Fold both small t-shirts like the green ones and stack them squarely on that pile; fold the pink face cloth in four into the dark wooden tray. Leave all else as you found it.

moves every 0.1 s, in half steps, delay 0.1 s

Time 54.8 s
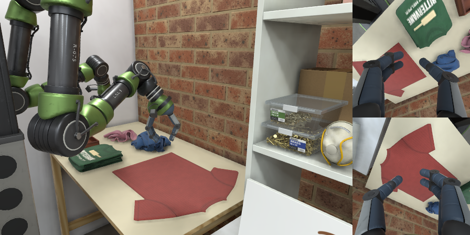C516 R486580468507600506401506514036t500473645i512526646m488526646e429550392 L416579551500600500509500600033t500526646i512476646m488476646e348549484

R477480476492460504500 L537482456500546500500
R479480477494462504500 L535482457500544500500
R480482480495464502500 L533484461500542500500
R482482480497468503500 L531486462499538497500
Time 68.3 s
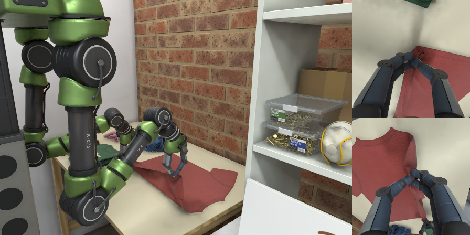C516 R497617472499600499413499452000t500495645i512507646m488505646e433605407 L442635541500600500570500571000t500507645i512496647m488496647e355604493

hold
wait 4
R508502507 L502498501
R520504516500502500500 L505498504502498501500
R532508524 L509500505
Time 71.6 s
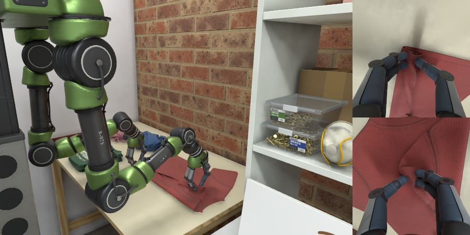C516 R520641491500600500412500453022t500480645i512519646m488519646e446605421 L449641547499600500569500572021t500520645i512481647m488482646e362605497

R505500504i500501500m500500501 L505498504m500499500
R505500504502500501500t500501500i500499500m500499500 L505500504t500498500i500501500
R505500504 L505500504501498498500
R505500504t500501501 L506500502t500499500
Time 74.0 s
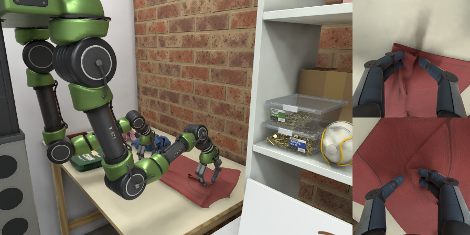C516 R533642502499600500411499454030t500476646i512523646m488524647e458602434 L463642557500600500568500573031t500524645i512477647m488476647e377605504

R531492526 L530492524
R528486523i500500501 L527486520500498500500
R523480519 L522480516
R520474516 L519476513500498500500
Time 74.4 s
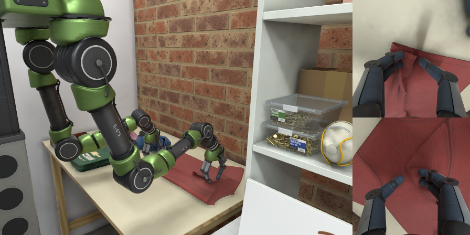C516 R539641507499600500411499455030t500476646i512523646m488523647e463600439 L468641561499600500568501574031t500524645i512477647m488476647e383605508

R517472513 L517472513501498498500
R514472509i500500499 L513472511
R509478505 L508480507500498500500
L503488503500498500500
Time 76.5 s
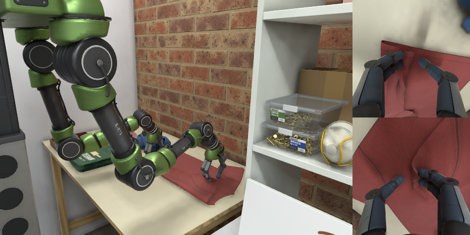C516 R539642510500600500410500456030t500476646i512523646m488523647e464599440 L471642563500600500571500570030t500524645i512477647m488477646e384604509

R498500499t500506499i500496500m500495500 L499498497t500495500i500505500m500505500
R497498497 L495498496
R493498495m500495500 L494498493t500495500i500505500m500505500
R491498495t500505500i500496500m500495500 L494498493t500495500i500505500m500505500
R491498497i500496500m500495500 L494498493t500495500i500505500m500505500
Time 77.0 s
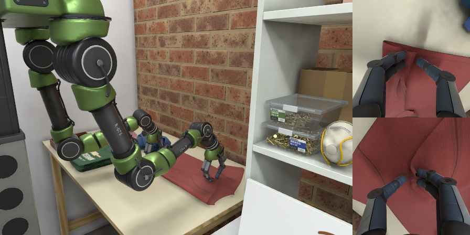C516 R538642509500600500410500456020t500481645i512520646m488518647e464599440 L470642562500600500571500570021t500519645i512482647m488481647e384605508

R491498497t500504500i500496500m500495500 L494500493t500495500i500505500m500505500
R493498495t500504500i500496500m500495500 L494500493t500495500i500505500m500505500
R491500495t500504500i500496500m500495500 L494500493t500495500i500506500m500505500
R491500495t500504500i500496500m500495500 L492498493t500495500i500506500m500505500
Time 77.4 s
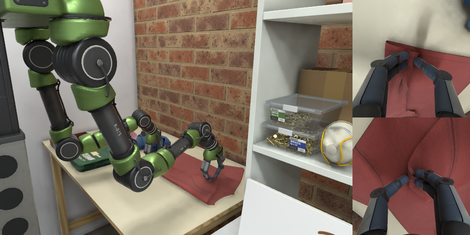C516 R537642509500600500410500456010t500486645i512515646m488513647e463600439 L469642561500600500571500570010t500514645i512487647m488487647e383605508

R491500495t500504500i500496500m500495500 L492498493t500495500i500506500m500505500
R493498495t500504500i500496500m500495500 Lt500495500i500506500m500505500
Rt500504500i500496500m500495500 L495500496t500495500i500506500m500505500
Rt500505500i500496500m500495500 Lt500495500i500506500m500506500
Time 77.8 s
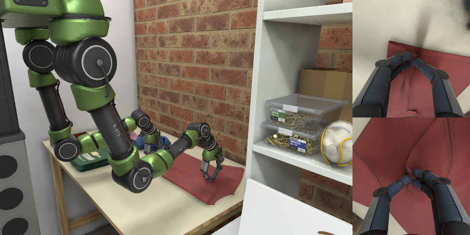C516 R536642508500600500410500456001t500491645i512511646m488507647e462600438 L469642560500600500571500570000t500508646i512493647m488491647e382605507

Rt500505500i500496500m500494500 Lt500494500i500506499m500506500
Rt500505500i500495500m500494499 Lt500497499m500507499
Rt500506500i500495500 Lt500491496i500509496m500507497
Rt500502499i500494500 Lt500478488i500519490m500517491
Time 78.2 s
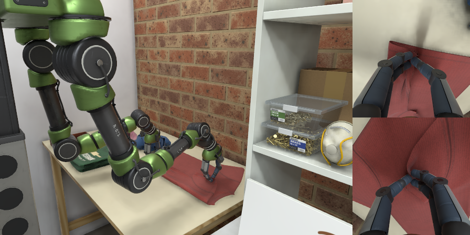C516 R536642508500600500410500456000t500493647i512508647m488505648e462600438 L468642560500600500571500570000t500508647i512495648m488494648e382605507

Ri500493499 Lt500468479i500527484m500525485
Rt500509496i500494497m500493497 Lt500466477i500529483m500527484
R498500499t500522489i500486492m500484492 Lt500468478
Rt500532480i500478487m500476486
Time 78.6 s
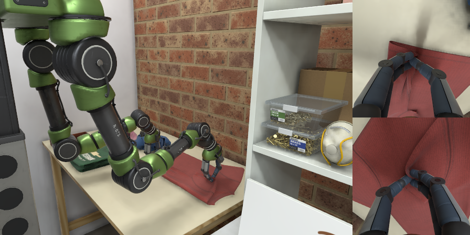C516 R536642508500600500410500456000t500493647i512506648m488504648e462600438 L468642560500600500571500570000t500505645i512496648m488496647e382605507

Rt500534477i500474485m500473484 Lm500525485
Rm500474484
hold
R498496499
R493486495 L497496497
R487474489500498500500 L495490496
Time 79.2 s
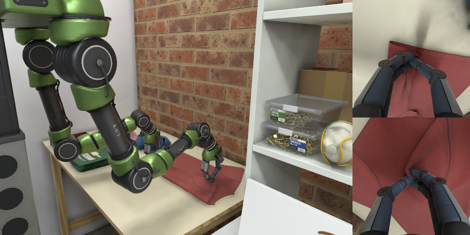C516 R536642508500600500410500456000t500496646i512506647m488503647e462600438 L468642560500600500571500570000t500505645i512496648m488496647e382605507

R479462482 L494486493
R474456478 L492484493
R467452473500498500500 L488482491
R462450469 L486482491
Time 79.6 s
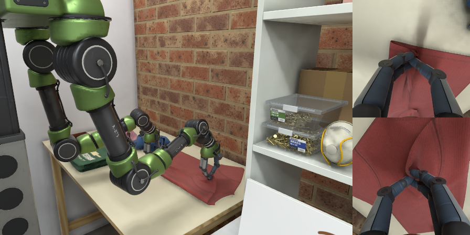C516 R533637506500600500411500455000t500496646i512506647m488503647e460601437 L468640560500600500571500570000t500505645i512497647m488496647e381605507

R457450465500498500500 L483482487
R452452461500498500500 L482482485
R446454457 L478484484501500503500
R443456453499498502500 L478484484
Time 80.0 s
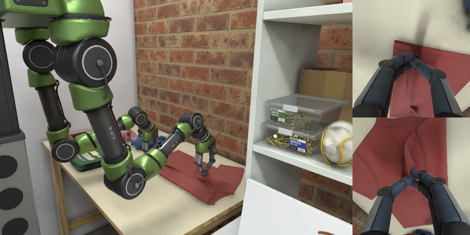C516 R527629501501600500411501454000t500496646i512506647m488503647e456603433 L465638558500600500571500570000t500505645i512497647m488496647e379605506

R443460453499498502500 L477486481
R444466454 L477488481
R448474455500498500500 L476492483
R451478459 L478492484
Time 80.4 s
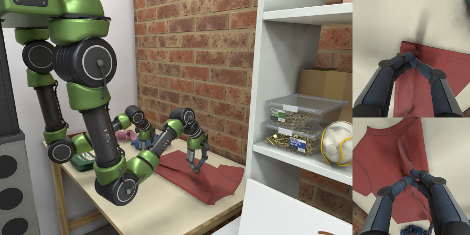C516 R518623494500600500412500453000t500496646i512506647m488503647e451604427 L462635555499600500571500570000t500505645i512497647m488496647e376605504

R456484463 L480494484
R460486468 L481494487
R472492477
L493498495
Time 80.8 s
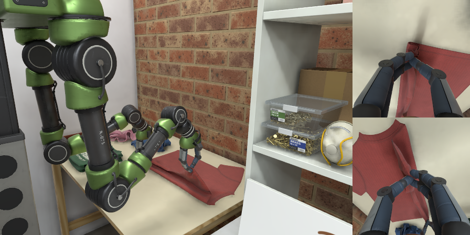C516 R511620487501600500412501453000t500496646i512506647m488503647e445605421 L459634553499600500571500570000t500505645i512497647m488496647e373606502

hold
R498498499499500502500
R498498499
hold
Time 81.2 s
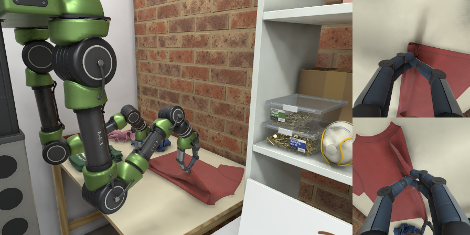C516 R509619486500600500412500452000t500496646i512506647m488503647e444605420 L458634552499600500571500570000t500505645i512497647m488496647e373606502

hold
hold
R487500489 L490496492
R474500478 L483496487
R461502467 L475494482498500499500
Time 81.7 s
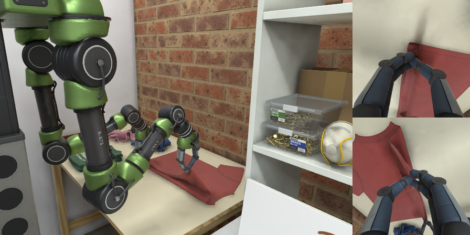C516 R509619486500600500412500452000t500496646i512506647m488503647e444605420 L458634552499600500571500570000t500505645i512497647m488496647e372606502

R455502460501498498500 L472494479
R450506456 L470494478
R447510453 L468496476
R444514450500498500500 L467498475
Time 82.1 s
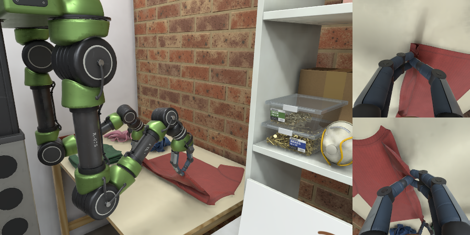C516 R502620480500600500412500452000t500496646i512506647m488503647e438606413 L454633549500600500571500570000t500505645i512497647m488496647e368606500

R441518446 L465498474
R437522445 L465500474
R435530444500498500500 L465502474
R437540445 L467508475
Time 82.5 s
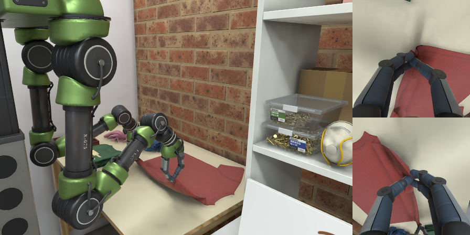C516 R493623472500600500413501451000t500496646i512506647m488503647e429604401 L448633545500600500571501570000t500505645i512497647m488496647e362605497

R441552446500496500500 L470516478
R442556449 L472520479
R445556452t500531478 L472522479
R446548455 L470520476501500498500
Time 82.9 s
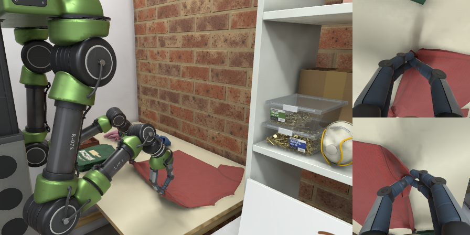C516 R483630463501600500414501450000t500496646i512506647m488503647e420599386 L443635541500600500571501570000t500505645i512497647m488496647e356604494

R448540457 L467518475
R449530460 L462514471
R452522463 L460512468
R457516465 L459510468
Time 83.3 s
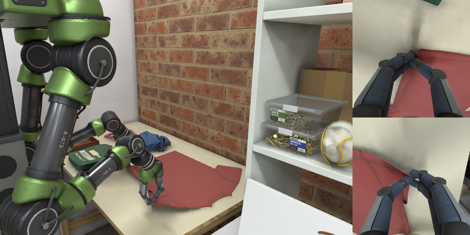C516 R475637456501600500414501449000t500496645i512506647m488503647e415592373 L438639537500600500571500570000t500505645i512497647m488496647e349602491

R462512469 L460508468
R472508477 L470504478
L483502487
hold
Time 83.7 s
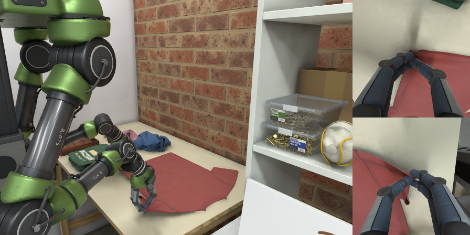C516 R468640451501600500414501449000t500496645i512506647m488503647e416587364 L432640532501600500571500570000t500505645i512497647m488496647e340600489

hold
hold
hold
hold
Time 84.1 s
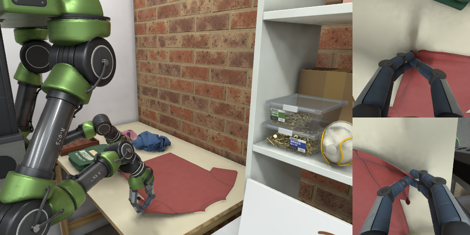C516 R467640450500600500414501449000t500496645i512506647m488503647e416586363 L431640532500600500571500570000t500505645i512497647m488497647e339599489

hold
R498502499t500527481i500478487m500478486 L498504499t500473482i500524486m500521487
R496506499t500511492i500491494m500492494 L495506496t500489492i500509493m500507494
R492508497497498501500t500491499i500507499m500510499 L494508493t500508499i500491498m500491499
R493508495t500484501i500513500m500516500 L492508493t500515500i500484499m500485500
R491506495t500481502i500515501m500517501 L492506493t500518502i500483500m500483501
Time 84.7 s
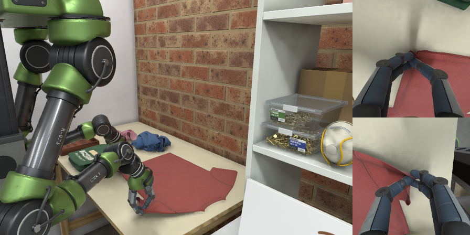C516 R467641450500600500414500449000t500494644i512508646m488505645e417586362 L431641531500600500571500570000t500507644i512494646m488493645e338599489

R491504495t500487502i500511501m500511501 L492504493t500512502i500488501m500489501
R491504495t500496500i500504500 L492502493499500502500t500504501i500496501m500496501
R491502495m500501500 L492502493
R492500493i500499500 L489500494m500501500
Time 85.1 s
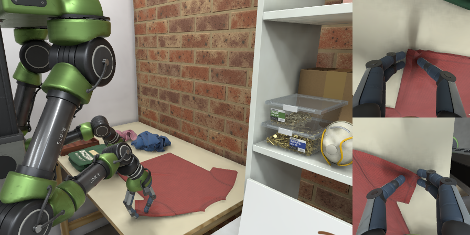C516 R465642449500600499414500449024t500479646i512520647m488519647e418585361 L429642530500600500571500570024t500521646i512480647m488480647e337598489

R492500493 L489500494
R493500495
L497500497
hold
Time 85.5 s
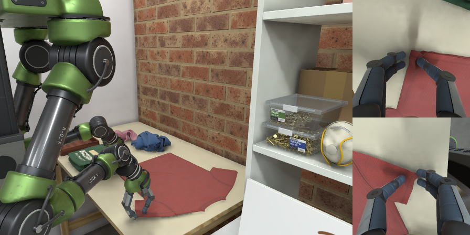C516 R464642448500600499414500449023t500479645i512519647m488519647e419584359 L428642529500600500571501570023t500521646i512481647m488481647e335598489

hold
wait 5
R496492499 L496492499
R493484495502502501500 L492484497501502498500
R492478493 L489478494
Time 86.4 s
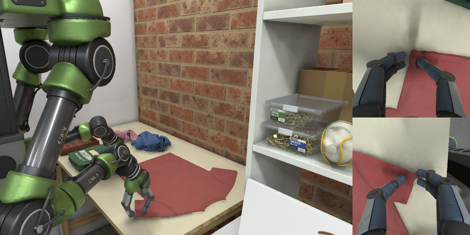C516 R464642448500600499414500449023t500479645i512519647m488519647e419584359 L428642529500600500571501570023t500521646i512481647m488481647e335598489

R492476493 L489476494
R494482493 L493482495500502500500
hold
hold
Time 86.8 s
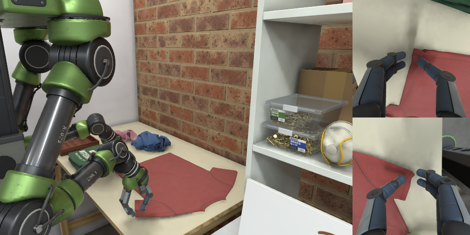C516 R463638447500600500414500450023t500479645i512519647m488519647e420582356 L426638528501600500572500569023t500521646i512481647m488481647e333597488

hold
R503502503 L506500507
R506504507 L512502513
R509506510 L519506518
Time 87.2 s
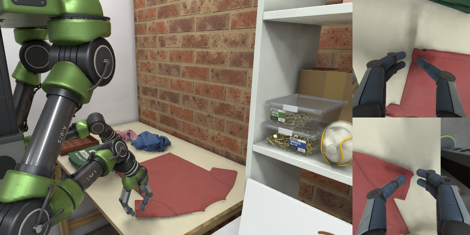C516 R463638447500600500414500449023t500479645i512519647m488519647e420582356 L427638528500600500572500569023t500521646i512481647m488481647e333597488

R513506511499500497500 L521512518
R513508511 L522516516502500501500
R513508511 L518520515
R510508508500500500500 L513522511
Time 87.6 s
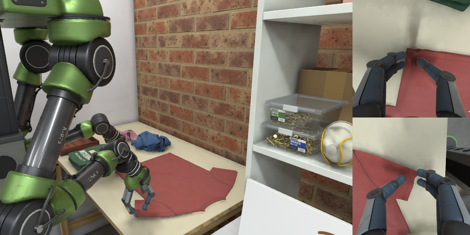C516 R465639448501600500414500449023t500479645i512519647m488519647e419584359 L430640531500600500572500569023t500521646i512481647m488481647e338599489

R507508505 L508520507
L505516504
hold
hold
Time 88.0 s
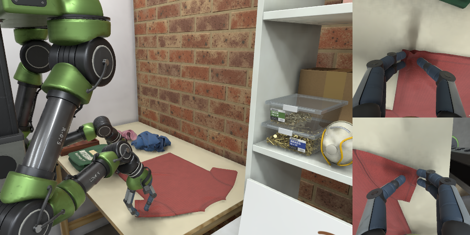C516 R466640449500600500414500449023t500479645i512519647m488519647e418585361 L432643532500600501572500569023t500521646i512481647m488481647e339599489

R499500502
hold
hold
L496500499t500508500i500492500m500492500
L495500496t500512500i500488500m500488500
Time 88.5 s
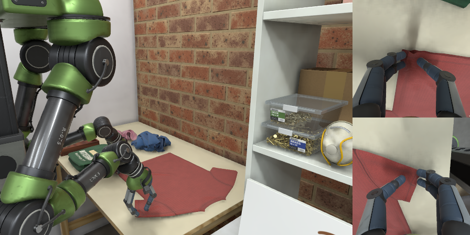C516 R466640449500600500414500449023t500479645i512519647m488519647e418585361 L432643532500600501572500569023t500521646i512481647m488481647e339599489

L494500493
L496498494498502499500
L496498494
L495498496
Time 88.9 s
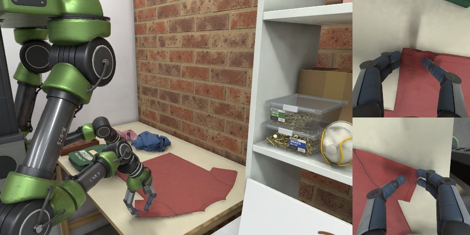C516 R466640449500600500414500449023t500479645i512519647m488519647e418585361 L431643531500600500573500569045t500532646i512470647m488470647e338599489

L493500495
L493500495
R500500500 L494500493
hold
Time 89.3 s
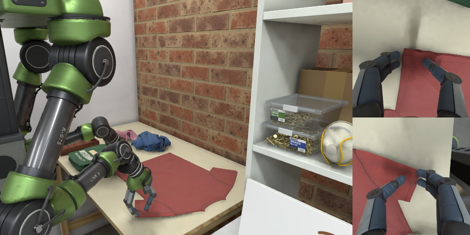C516 R466640449500600500414500449023t500479645i512519647m488519647e418585361 L430643531500600500573500568047t500532646i512469647m488469647e337598488

L497500497
hold
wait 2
L498494499t500491500i500509500m500508500
L496488499t500487500i500513500m500512500
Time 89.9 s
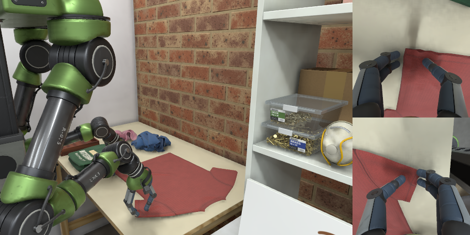C516 R466640449500600500414500449023t500479645i512519647m488519647e418585361 L429643530500600500573500568047t500532646i512469647m488469647e336598488

L493486495m500512500
L493486495500498500500t500491497i500507498m500507498
L491488495t500497500i500503500m500503500
L491492495t500492497i500507498m500506498
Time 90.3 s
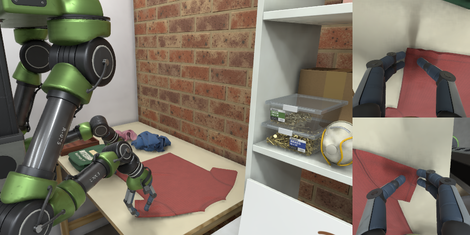C516 R466640449500600500414500449023t500479645i512519647m488519647e418585361 L429641529500600500573500569022t500520645i512481647m488481646e336598488

L491496495t500485494i500513496m500512496
L489498494t500498500i500502500m500502500
L488500493t500506503i500496502m500496502
L488502493m500493503
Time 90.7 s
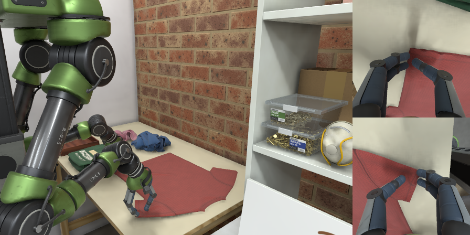C516 R466640449500600500414500449023t500479645i512519647m488519647e418585361 L427640529500600500572500569003t500509641i512490644m488489644e334597488

L491502495i500495501
hold
L498500499t500501500
hold
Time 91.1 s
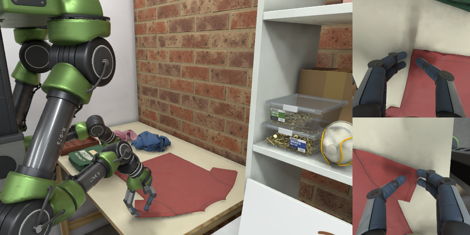C516 R466640449500600500414500449023t500479645i512519647m488519647e418585361 L426640528500600500572500569019t500518646i512482647m488482647e332596488

hold
R500502500 L505500504
L512502509
R498506499 L515504512
R498508499 L515506512
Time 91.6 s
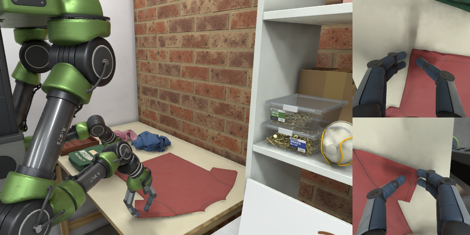C516 R466641449500600500414500449023t500479645i512519647m488519647e418585361 L427641528500600500572500569020t500519646i512482646m488482647e333597488

R498512499 L512512509
R498514499 L511516506
hold
L503506503500502500500
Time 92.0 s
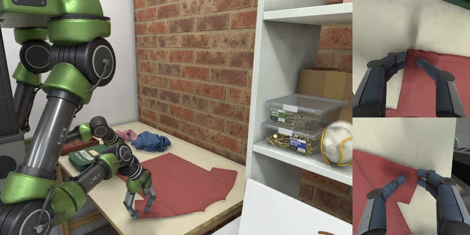C516 R466642449500600500414500449023t500479645i512519647m488519647e418585361 L429642530500600500572500569020t500519646i512482646m488482647e335598488

hold
hold
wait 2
R500502500 L500502500
R500504500 L500504500
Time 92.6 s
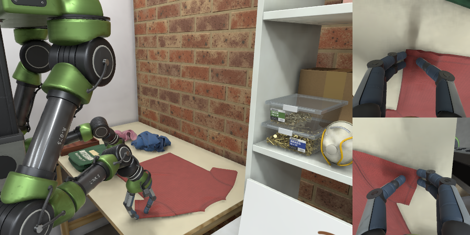C516 R466643449500600500414500449023t500479645i512519647m488519647e418585361 L429643530500600500573500568020t500519646i512482646m488482647e336598488

L500506500
R500504500 L500506500
R500506500 L498508499
Lt500501500
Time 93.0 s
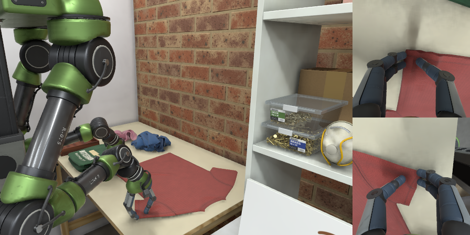C516 R466643449500600500414500449023t500479645i512519647m488519647e418585361 L429643530500600500573500568019t500518645i512482646m488482647e336598488

R500504500
hold
Rt500501500 Lt500501501
L500506500
hold
Lt500502501
Rt500504500i500496500m500496500 Lt500497501i500504500m500504500
R502504501i500495500m500495500 L500506500t500496500i500505500
R503504503t500504500i500495500 L501506503m500505500
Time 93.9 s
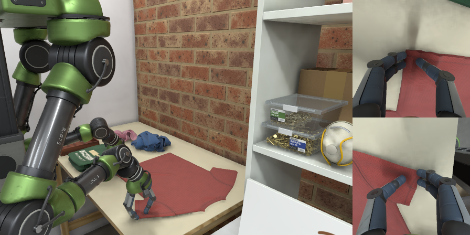C516 R466643449501600500414501449021t500481645i512519647m488519646e418585361 L429644530501600500573499568019t500518645i512482646m488482646e336598488

R505504504t500504500i500495500m500495500 L503506503t500495500i500505500m500505500
R505504504t500504500i500495500m500495500 L503506503i500505500m500505500
R507504505t500504500i500495500 L503506503t500496500i500505500m500505500
R507504505t500504501i500495500m500496501 L503506503t500496500i500505500m500505500
